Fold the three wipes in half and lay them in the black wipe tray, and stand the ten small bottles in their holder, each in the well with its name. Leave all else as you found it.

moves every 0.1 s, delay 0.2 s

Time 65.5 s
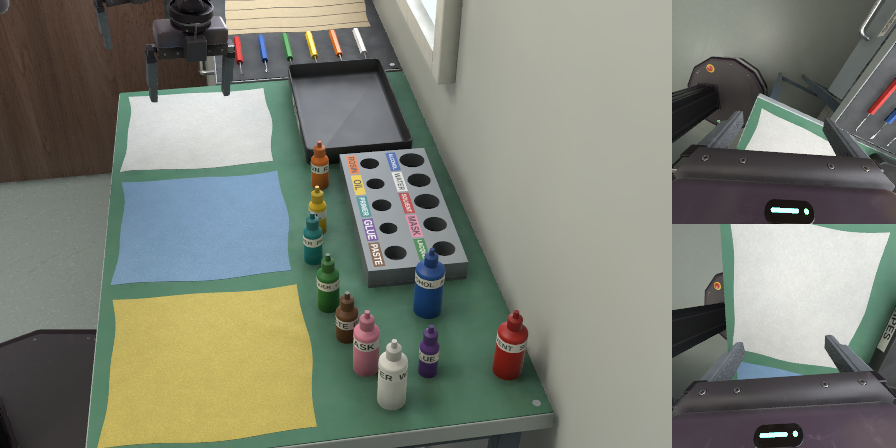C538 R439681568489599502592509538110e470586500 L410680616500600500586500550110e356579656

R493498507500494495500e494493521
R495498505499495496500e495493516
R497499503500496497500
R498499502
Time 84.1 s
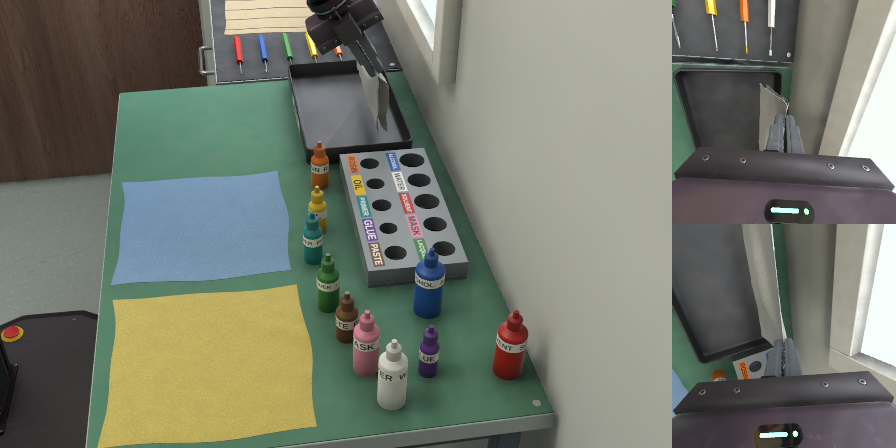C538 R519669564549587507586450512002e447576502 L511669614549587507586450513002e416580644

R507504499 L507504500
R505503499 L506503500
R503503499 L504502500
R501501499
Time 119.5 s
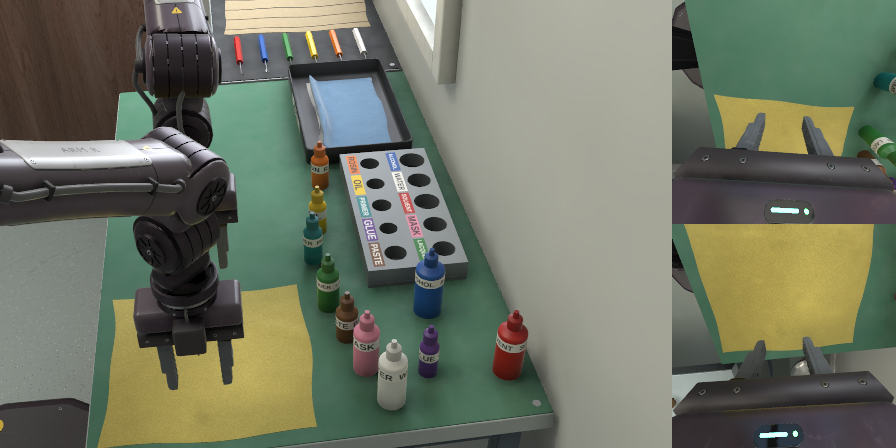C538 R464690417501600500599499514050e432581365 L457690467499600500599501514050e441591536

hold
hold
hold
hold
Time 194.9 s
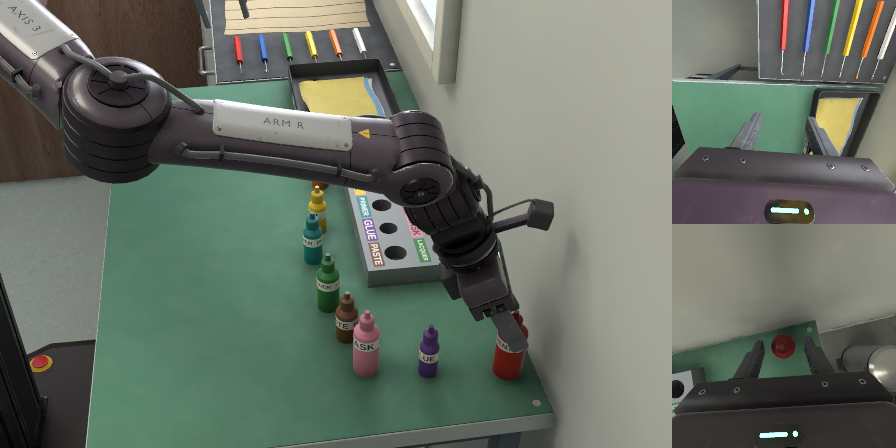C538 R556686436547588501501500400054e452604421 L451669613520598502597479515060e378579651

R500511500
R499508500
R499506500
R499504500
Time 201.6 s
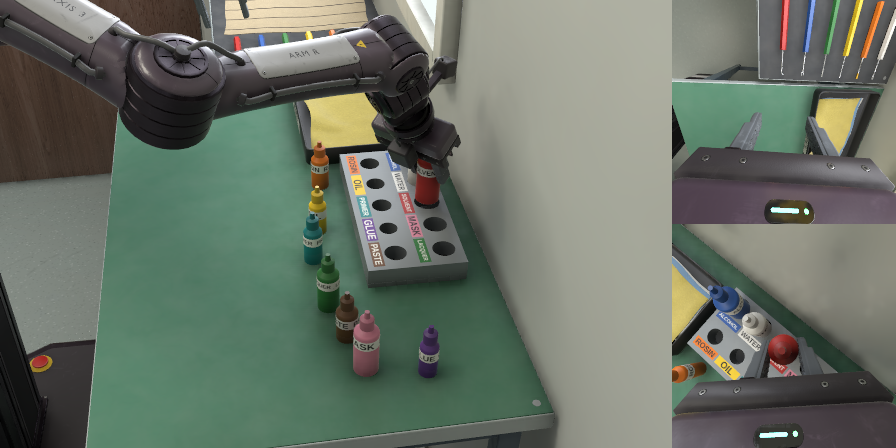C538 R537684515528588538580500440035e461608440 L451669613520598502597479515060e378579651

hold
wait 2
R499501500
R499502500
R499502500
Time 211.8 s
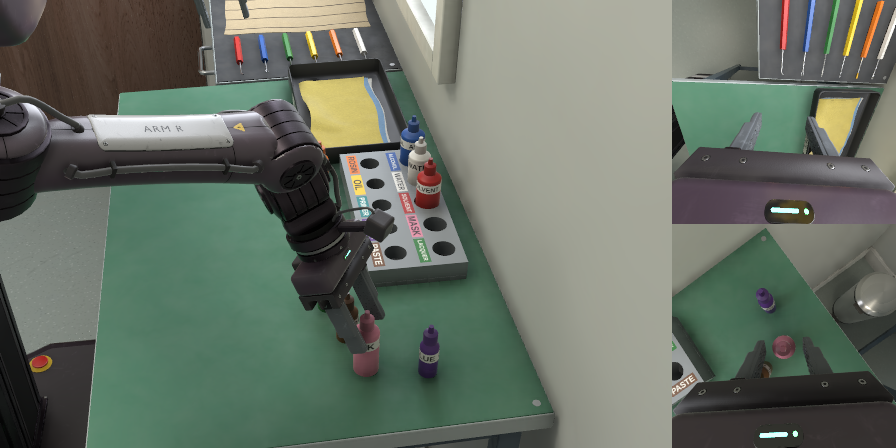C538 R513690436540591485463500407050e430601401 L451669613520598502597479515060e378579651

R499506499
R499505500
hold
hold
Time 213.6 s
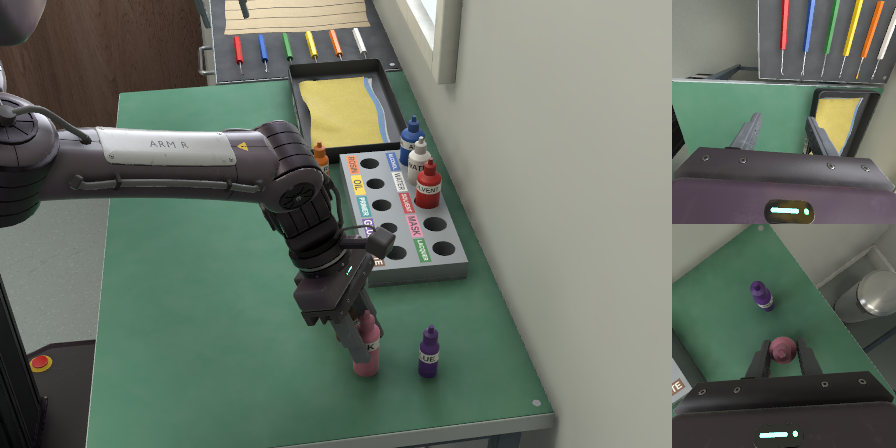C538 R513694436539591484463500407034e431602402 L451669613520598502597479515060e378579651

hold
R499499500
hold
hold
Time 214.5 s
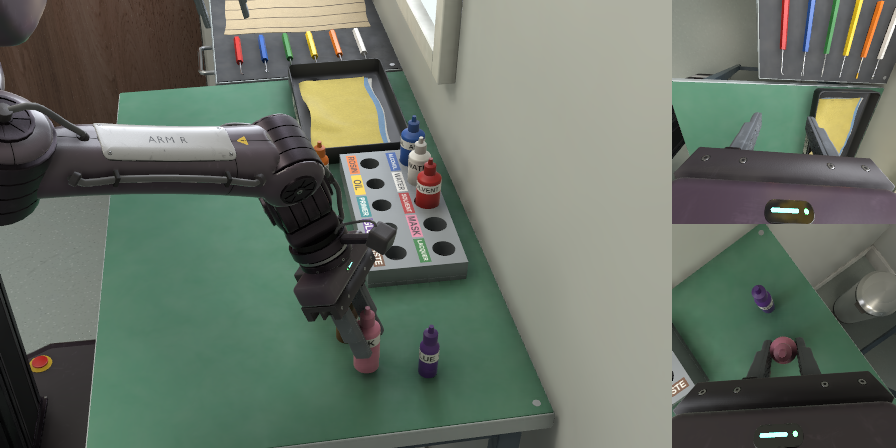C538 R513692436539591484463500407031e430602402 L451669613520598502597479515060e378579651

R499480500
R499479500
R501478502500498500500
R505479508500494500500
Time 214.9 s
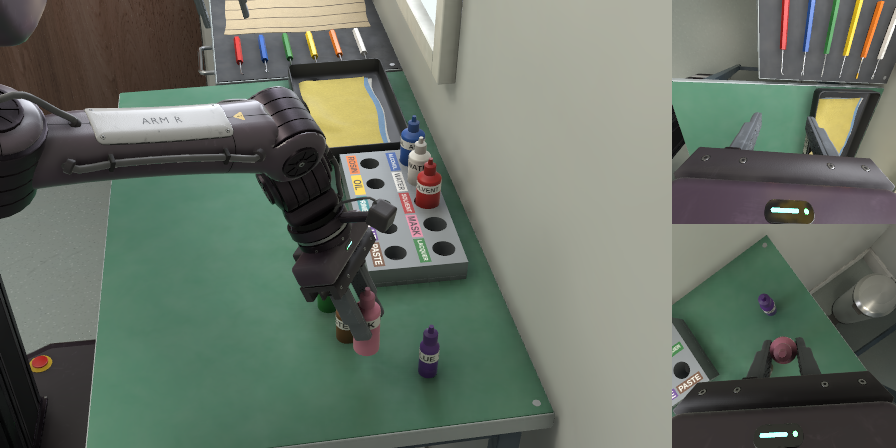C538 R513683436539591485463500407031e430598400 L451669613520598502597479515060e378579651

R509483514500491500500
R512486518500488500500
R512490520500486500500
R512493521500486499500e511500507
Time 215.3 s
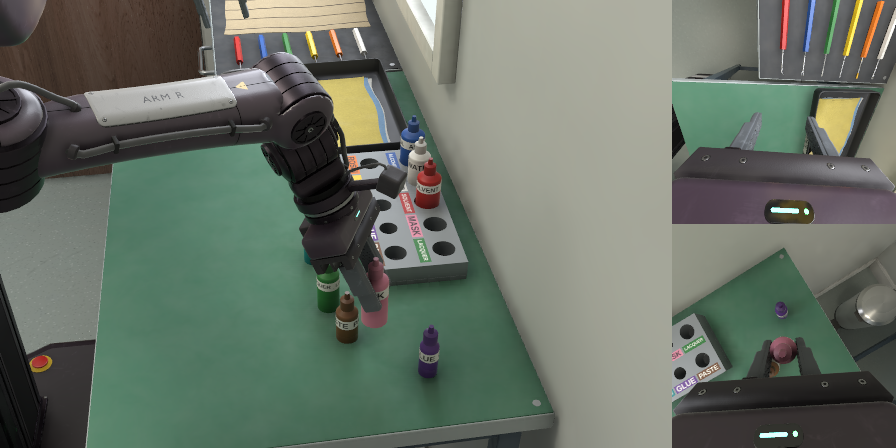C538 R516676440541591489473500404031e431598401 L451669613520598502597479515060e378579651

R512495522500485499500
R513497524500484500500
R512500525500483500500
R513500525500483499500
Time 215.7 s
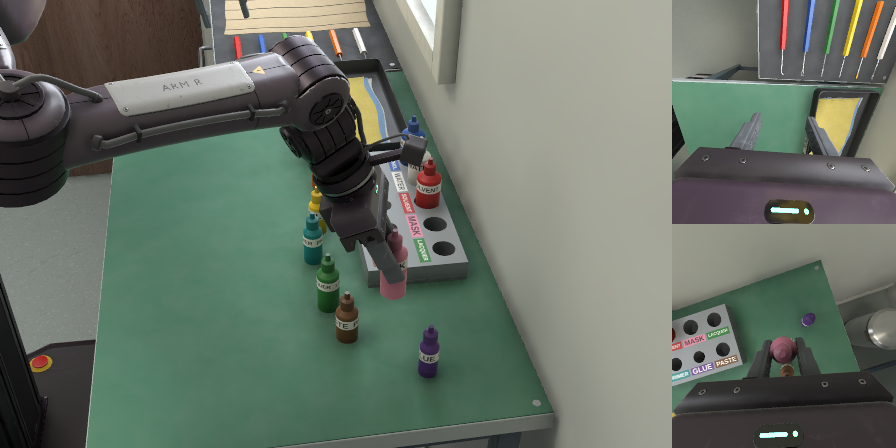C538 R522673452542591499499500400031e437598404 L451669613521598502597479515060e378579651

R512500525500483500500
R511499526500483500500
R510499526500483500500
R509501525500484500500
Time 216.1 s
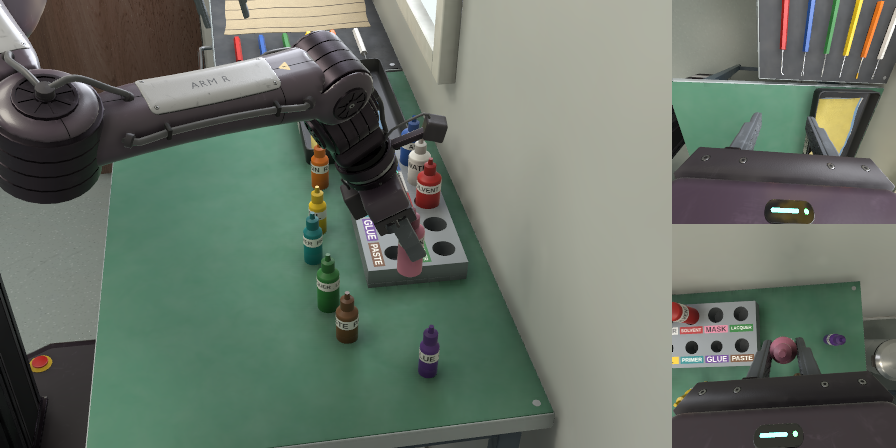C538 R528674462541591509522500402031e441600408 L451669613520598502597479515060e378579651

R509501526501484500500
R509501526501483499500
R508501524500484499500
R507501521500485500500
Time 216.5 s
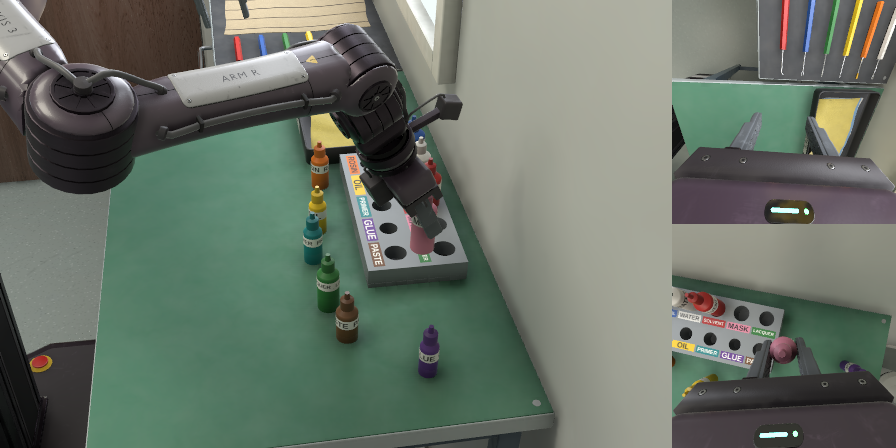C538 R532674473537591520546501411031e446602414 L451669613520598502597479515060e378579651

R505501519500486500500
R504502517500486500500
R504502516500487500500
R504503516500489500500
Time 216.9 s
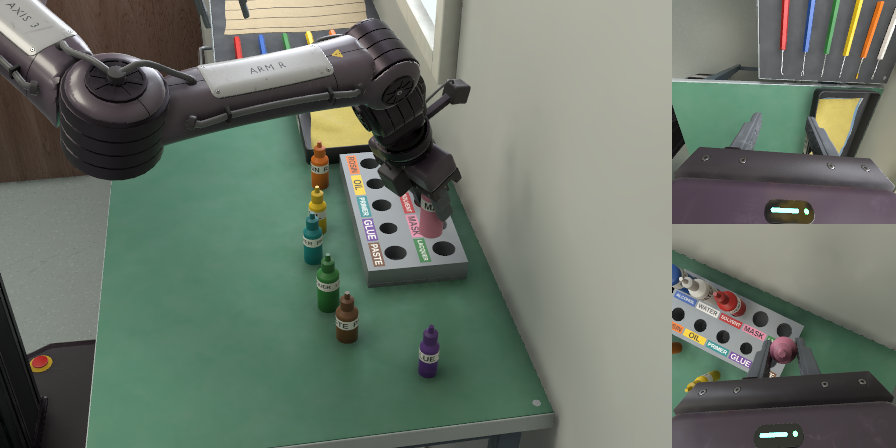C538 R535675483532591528565500424031e452603420 L451669613520598502597479515060e378579651

R504503517500490499500
R503504518500491499500
R502506517500493500500
R501507515
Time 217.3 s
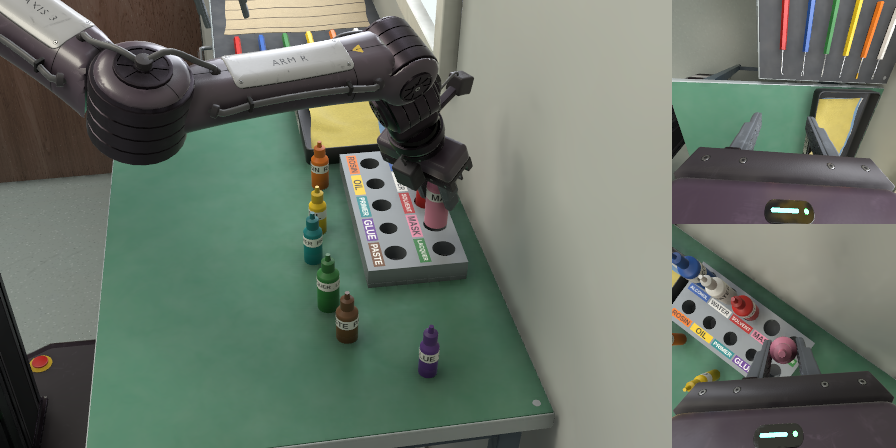C538 R538678492527591533578500438031e457603429 L451669613520598502597479515060e378579651

R501508513500499500500e507500514
R500508510
R500507508
R498508506
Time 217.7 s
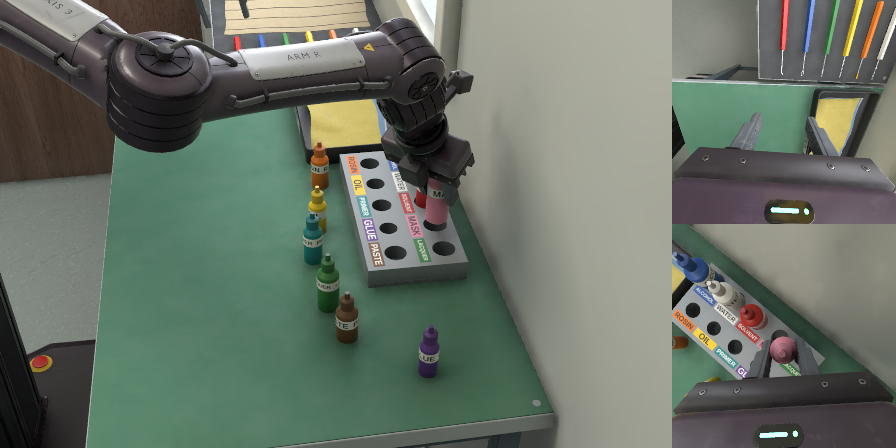C538 R539681497525591534580500440031e459604433 L451669613521598502597479515060e378579651

R499506504
R499504503
R499503502
hold
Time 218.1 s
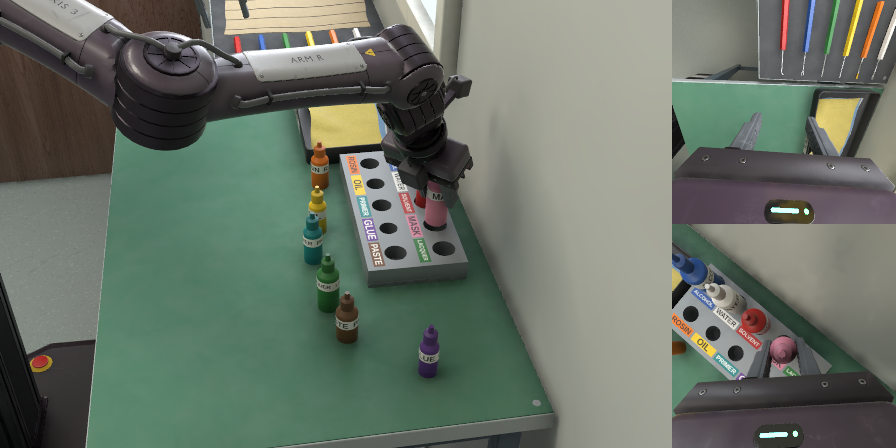C538 R539684500525591534580500440031e460605436 L451669613520598502597479515060e378579651

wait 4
R498499498
hold
hold
hold
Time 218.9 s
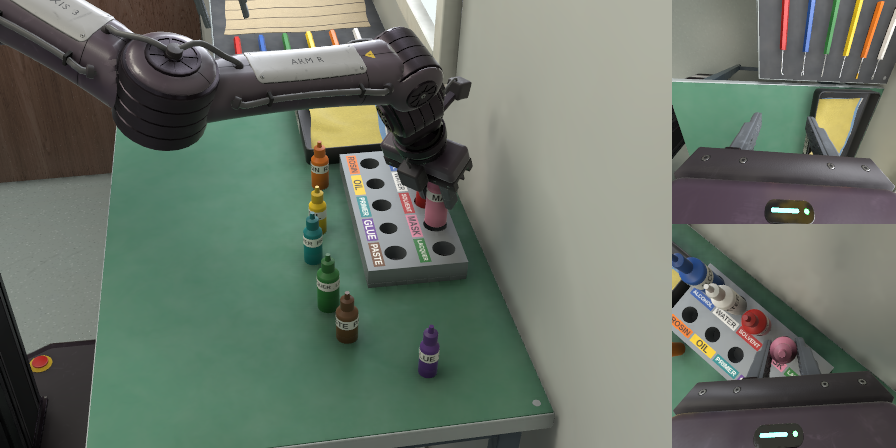C538 R538685500525591534580500440031e460606436 L451669613520598502597479515060e378579651

R499500500
R499501501
R499502501
R499502500
R499502499
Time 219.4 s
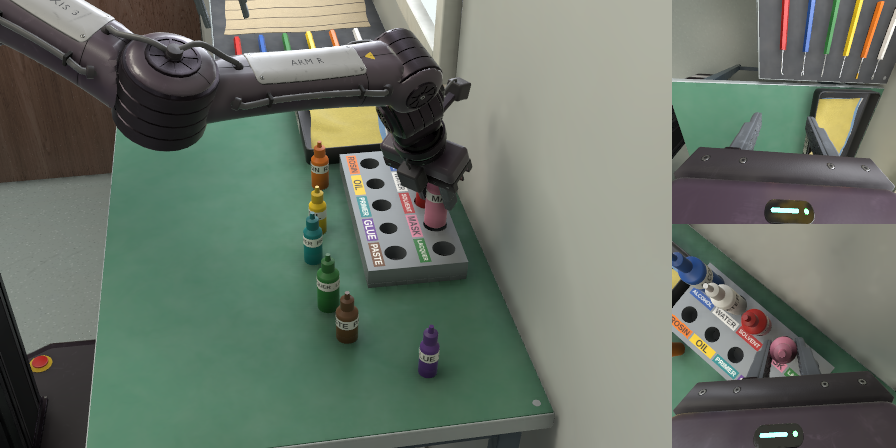C538 R538686501525591534580500440031e460606437 L451669613520598502597479515060e378579651

R499503499
R499504499
R499504499
R499504500
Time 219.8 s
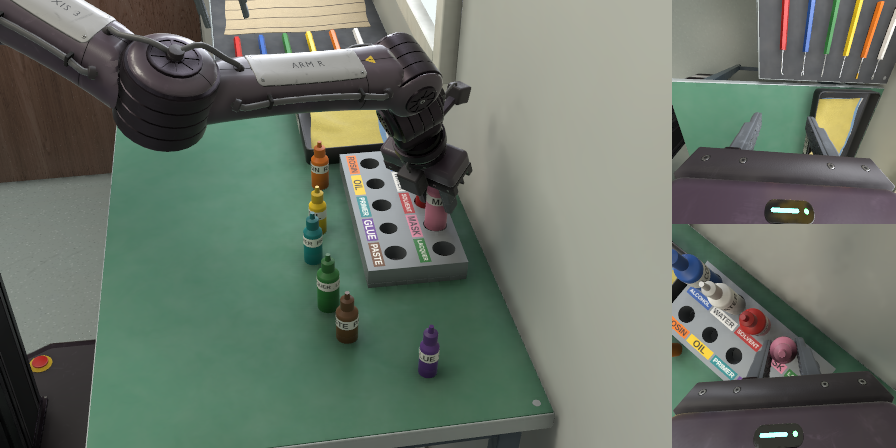C538 R539687501525591534580500440031e460607437 L451669613520598502597479515060e378579651

R498505500
R498505499
R499504498
R499504499
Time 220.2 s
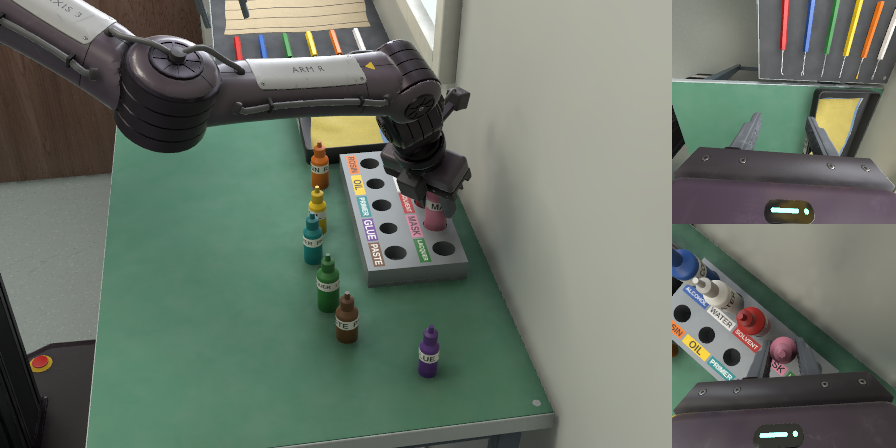C538 R538690501525591534580500440031e460607438 L451669613520598502597479515060e378579651

R499504499
R499504499
R499504499
hold
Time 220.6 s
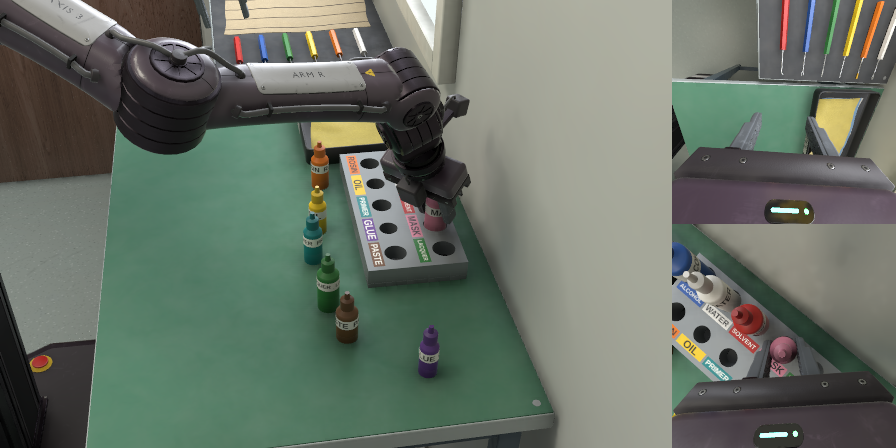C538 R539692501525591534580500440031e460608439 L451669613520598502597479515060e378579651

R499499499
hold
hold
hold
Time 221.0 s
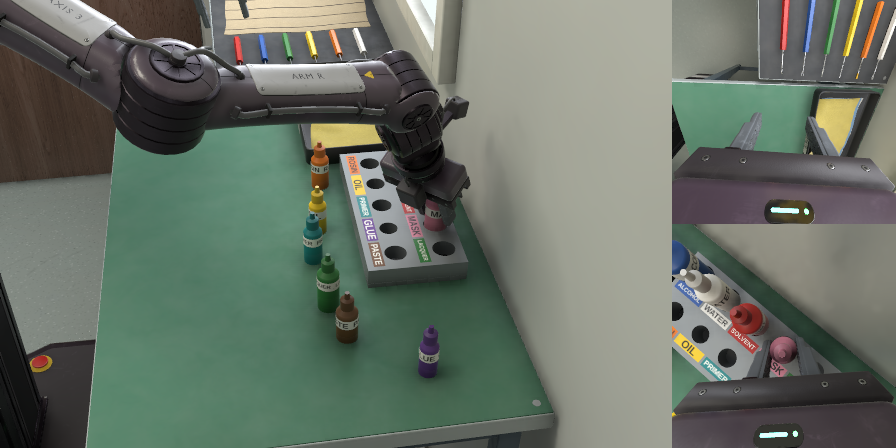C538 R539692501525591534580500440031e460608439 L451669613521598502597479515060e378579651

hold
hold
R499499500500500500510
R499499500500500500509
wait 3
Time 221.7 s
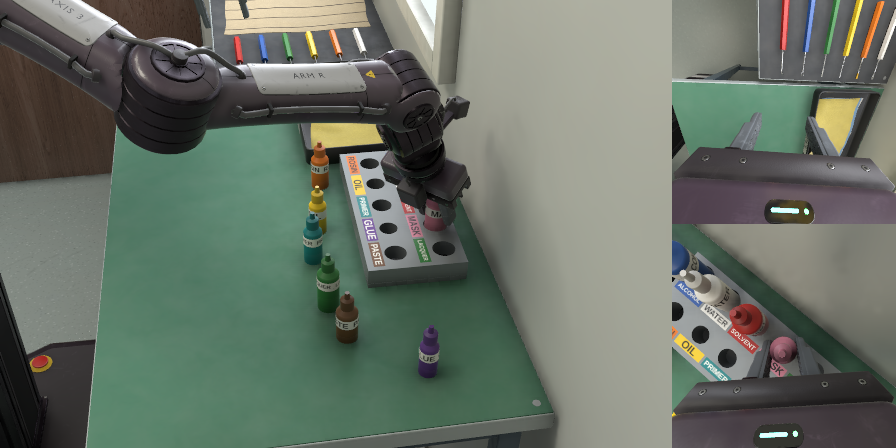C538 R539692501525591534580500440039e460608439 L451669613520598502597479515060e378579651

R498499499
hold
hold
hold
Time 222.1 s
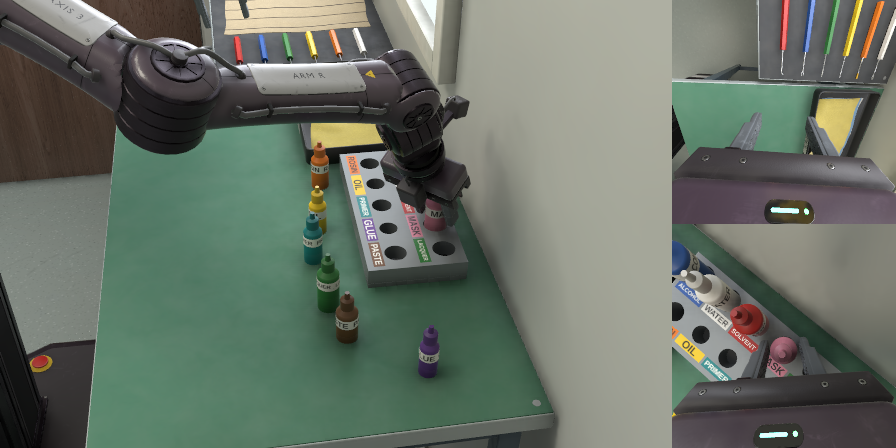C538 R539692501525591534580500440040e460608439 L451669613520598502597479515060e378579651

hold
R498496498
R498492497
R497489496
R496487496
R496485496
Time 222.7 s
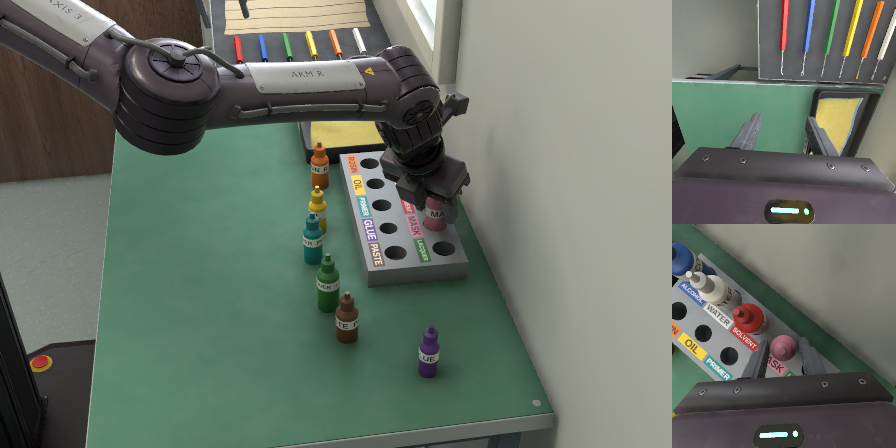C538 R538690500525591534580500440040e460608437 L451669613520598502597479515060e378579651

R496484495
R496483495
R496484495
R497490497
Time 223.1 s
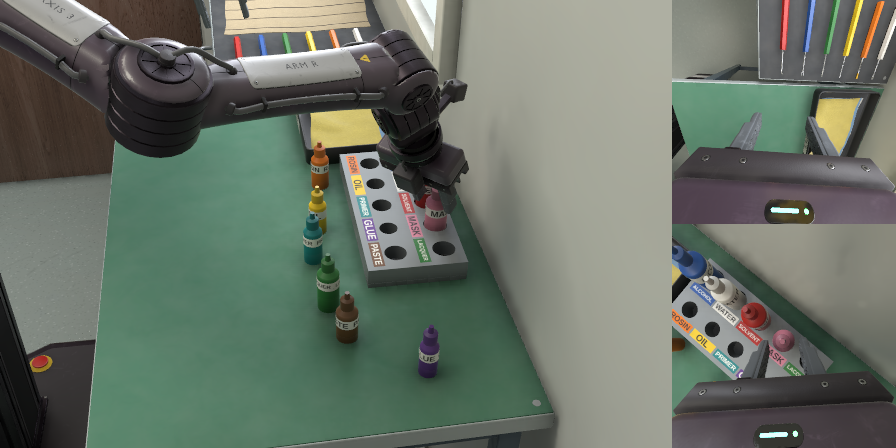C538 R537684498525591534580500440040e459606434 L451669613520598502597479515060e378579651

hold
hold
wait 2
R494497495500503500508
R490494492500507500500
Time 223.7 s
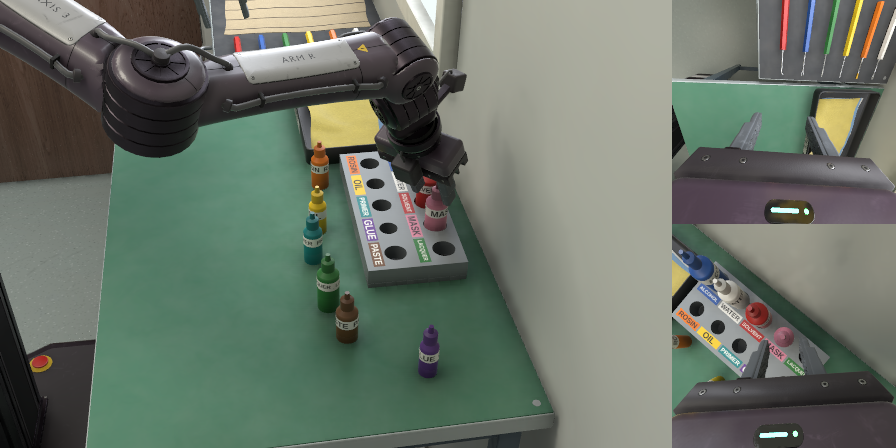C538 R536681498525591534580500440040e459605432 L451669613520598502597479515060e378579651

R488492490500509500500
R487492489500510500500
R487492488501511499500
R485492488501512500500
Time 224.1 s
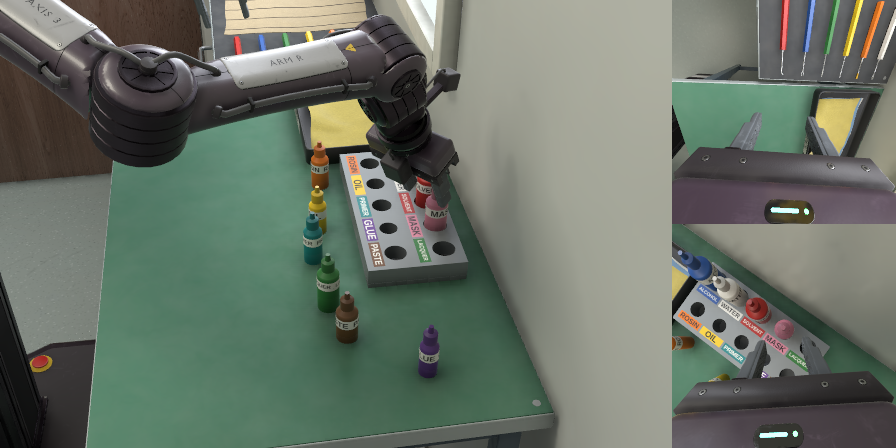C538 R533679495528591531575500433048e456605427 L451669613520598502597479515060e378579651

R484493486500513500500
R483494485500514500500
R482496484500515500500
R481498483500515500500
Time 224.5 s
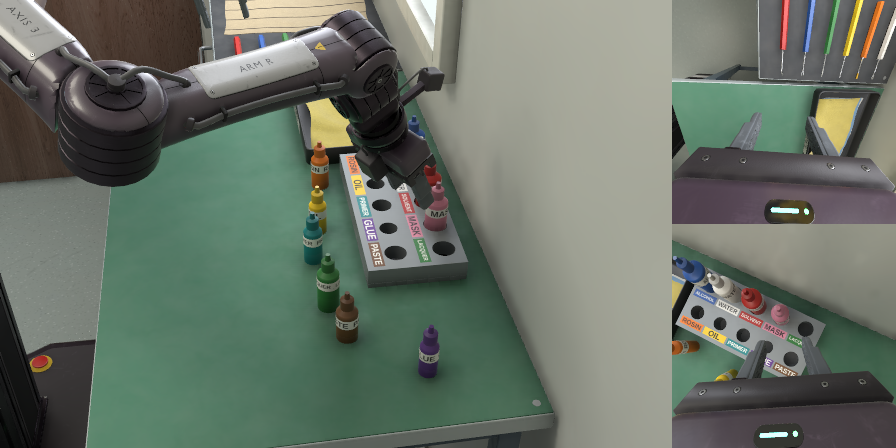C538 R526675489534590525559500419048e449605418 L451669613520598502597479515060e378579651

R482499482500515500500
R483500481500515500500
R484500482500515500500
R484500483500514500500e492495491
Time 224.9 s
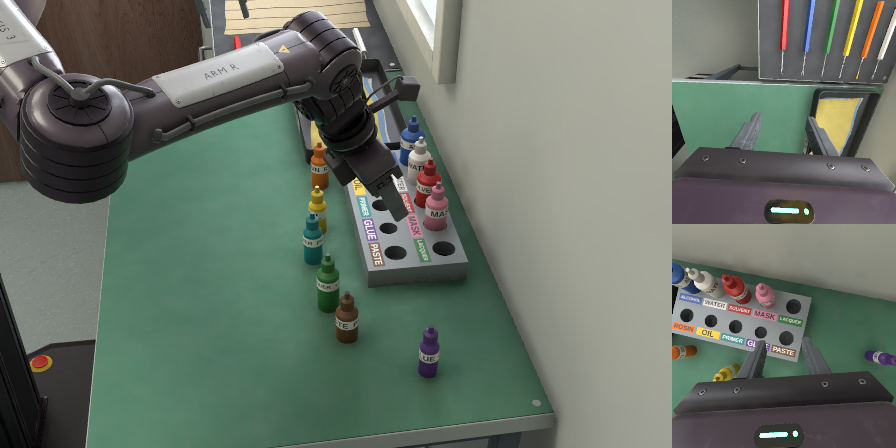C538 R520674482539590518541500409048e444605413 L451669613520598502597479515060e378579651

R484500484500513500500
R484499485500512500500
R483500486500511501500
R484500487500510500500
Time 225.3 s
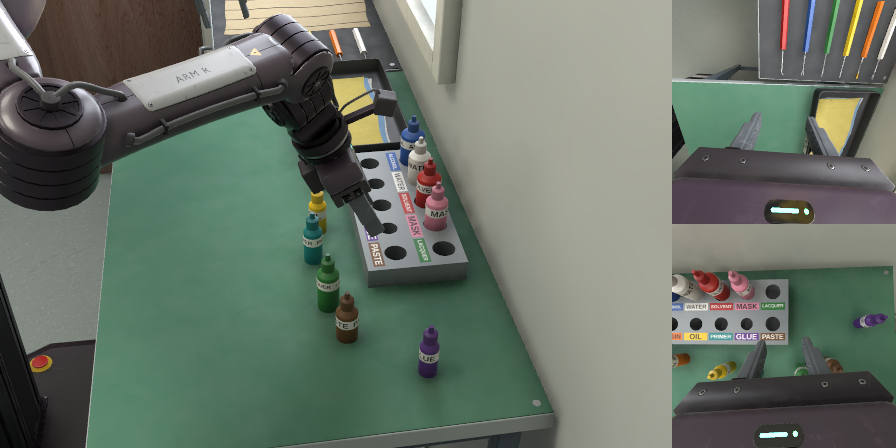C538 R512675474542590508518500402048e438602407 L451669613520598502597479515060e378579651

R485502488500509500500
R485504490500507500500
R486506491500506500500
R487508493500505500500
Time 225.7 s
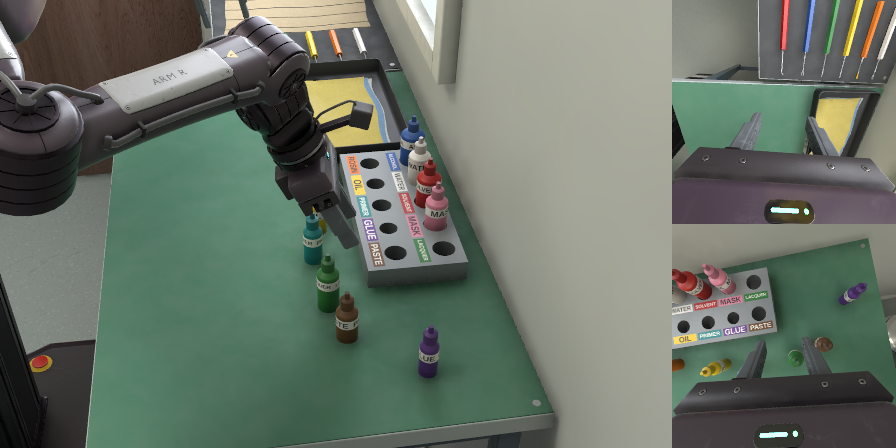C538 R506675468543590502503500400048e435601404 L451669613520598502597479515060e378579651

R489507494500504500500
R491506495500503500500
R493504497500502500500
R495503498500502500500
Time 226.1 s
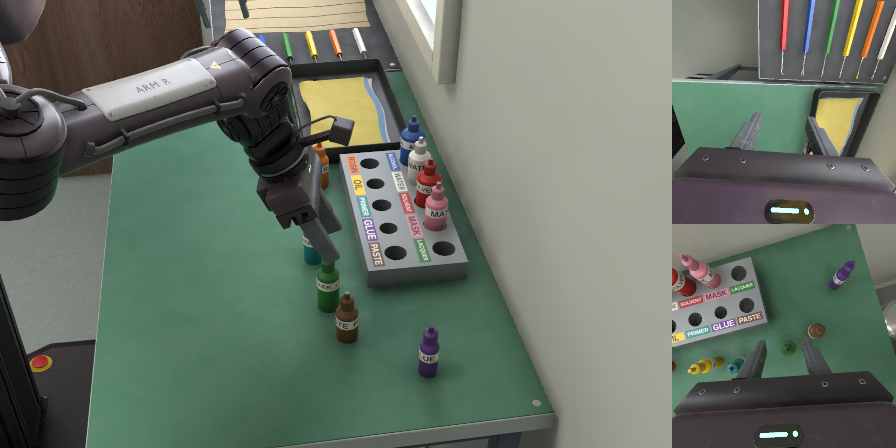C538 R501678466543590499497500400048e433601403 L451669613520598502597479515060e378579651

R497502498
hold
hold
hold
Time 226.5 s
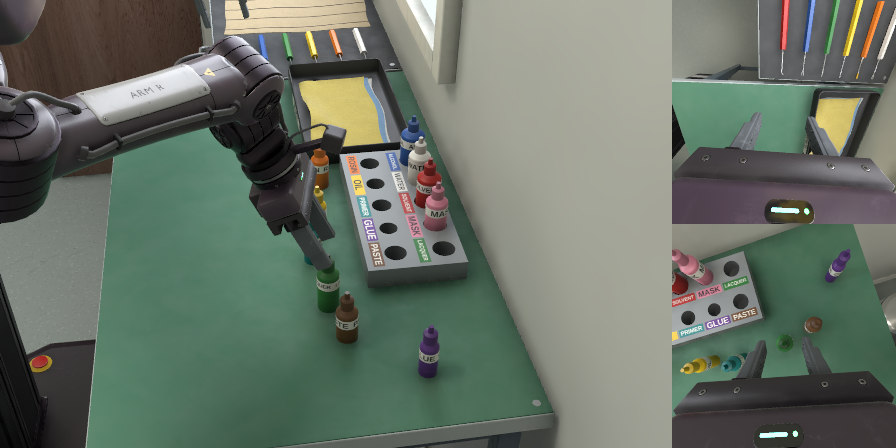C538 R499680464543590498494500400048e431601402 L451669613520598502597479515060e378579651

hold
R499499500
hold
R499500501
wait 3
R500504499
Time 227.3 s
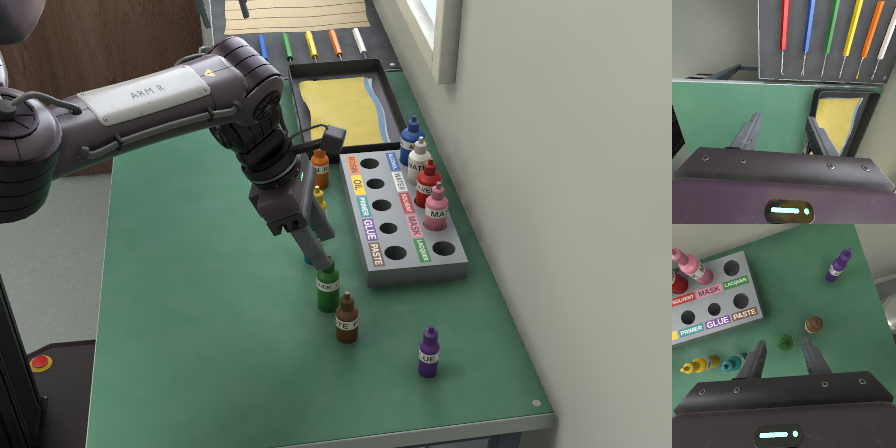C538 R499680465543590498494500400048e432601402 L451669613520598502597479515060e378579651

R500509499
R500512500
R501513500
R501515499
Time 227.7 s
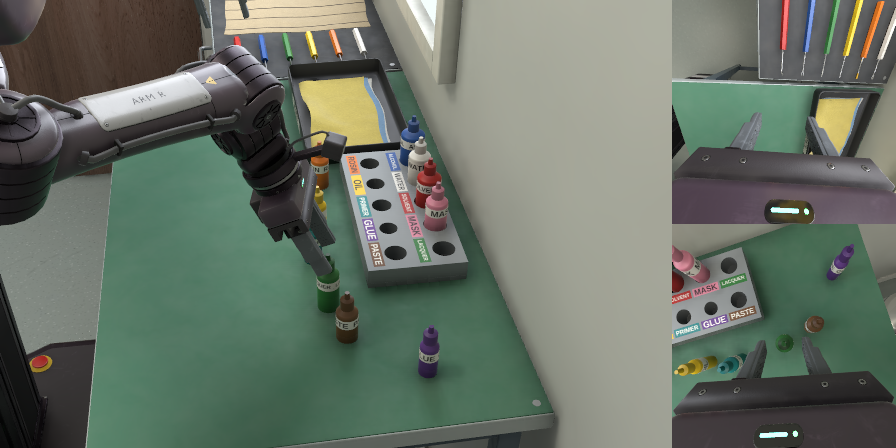C538 R499683465543590498494500400048e432602402 L451669613520598502597479515060e378579651

R500516499
R500515499
R500513500
R500511500
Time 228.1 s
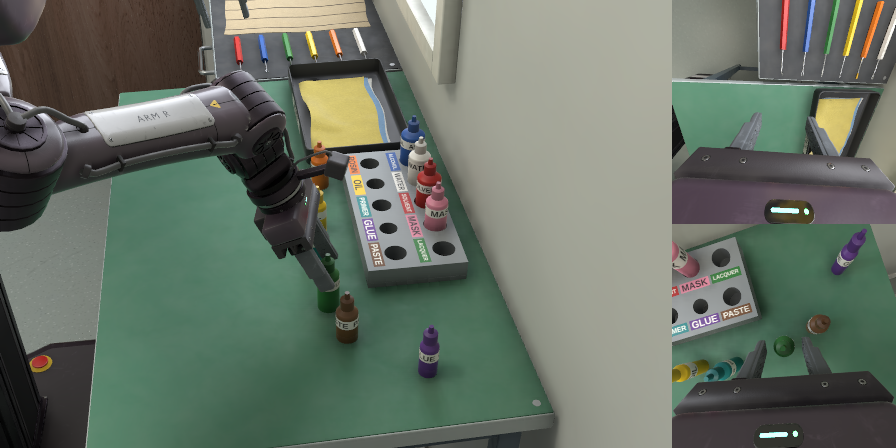C538 R500691464543590498494500400048e431605404 L451669613520598502597479515060e378579651

R500508500
R500506500
R499505500
hold
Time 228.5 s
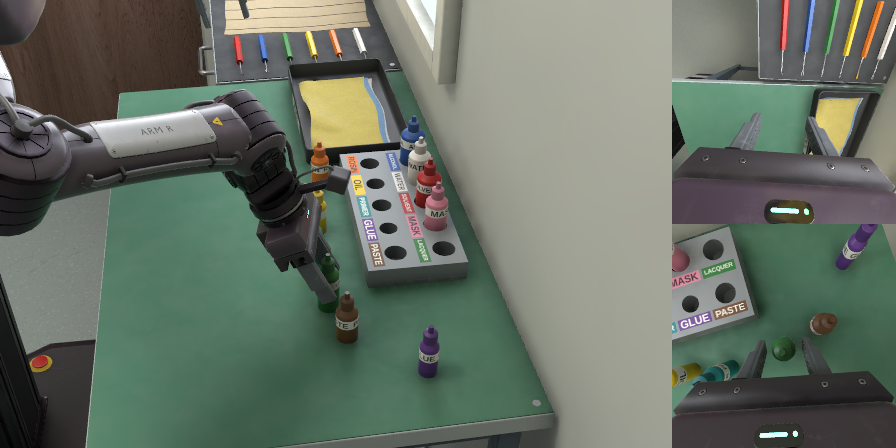C538 R501694464543590497494500400048e431606404 L451669613520598502597479515060e378579651

hold
hold
R499499499500500500496
hold
hold
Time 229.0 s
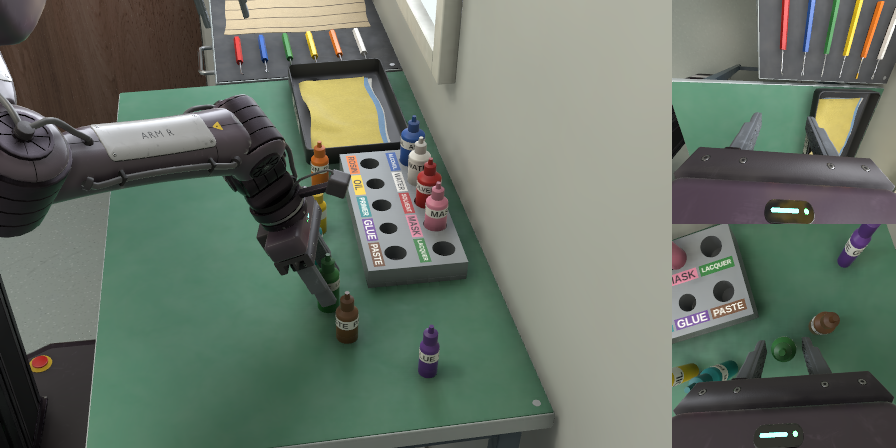C538 R501696465543590498494500400048e431607404 L451669613520598502597479515060e378579651

R500500500500500500496
hold
R499499500500500500496
hold
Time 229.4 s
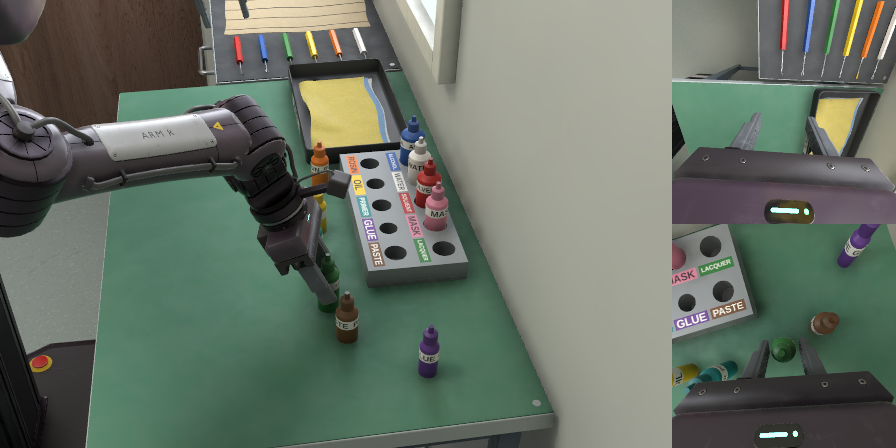C538 R501696465542591498494500400040e431607405 L451669613520598502597479515060e378579651

R499499499500500500496
hold
R499500500500500500496
hold
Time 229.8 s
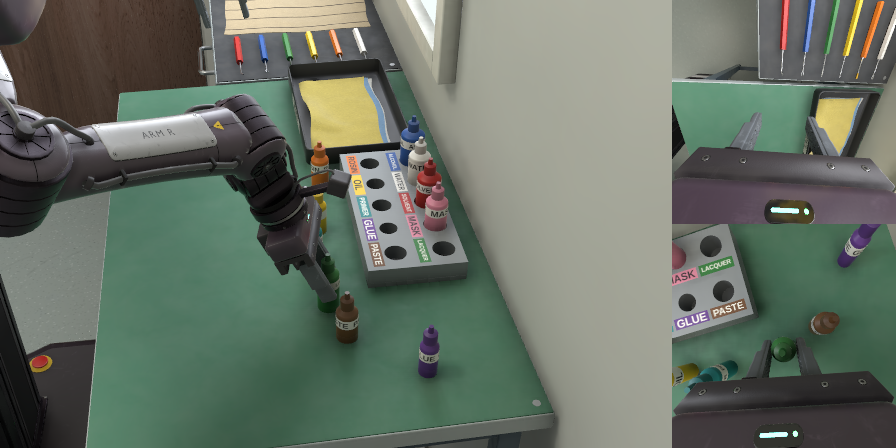C538 R501696464542591497494500400032e431607405 L451669613520598502597479515060e378579651

R499500500500500500496
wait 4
R499495500
R499490499
R500485499
